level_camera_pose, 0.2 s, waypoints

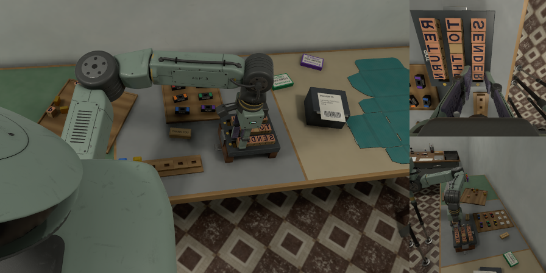R 159 770 582, 0 100 0, 17 0 -99, 27. Base. Camera 865, 6 80 60, 100 -7 0
R540693396500600500517500401027 B500500500

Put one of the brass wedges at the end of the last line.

R537688397500600500522500402027
